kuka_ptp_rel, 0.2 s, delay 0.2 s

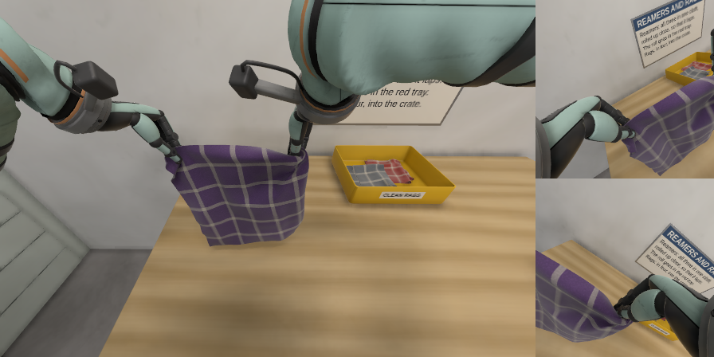R joints 129 56 -76 115 124 -110 138, 444 -43 314, 3 14 -99, 98 -21 0, 0, tips 12 38 105, 18 42 106, 4 39 106. L joints 75 60 -13 124 127 -130 123, 446 154 311, 0 -38 -92, -100 1 0, 0, tips 14 -38 105, 19 -45 106, 3 -38 106. Torso joints 208. Base. Head 0 30. Camera 173 1 490, 77 0 -64, 0 -100 0

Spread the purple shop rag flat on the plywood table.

R: PTP_REL {A1 0.46, A2 -0.07, A3 -0.07, A4 0.31, A5 0.33, A6 -0.14, A7 0.51}
R: GRIP(0.5)
L: PTP_REL {A1 -0.10, A2 0.46, A3 0.31, A4 0.50, A5 0.38, A6 0.14, A7 0.22}
L: GRIP(0.5)
SET_base({forward -28.2, left 16.1, turn_left -0.18})
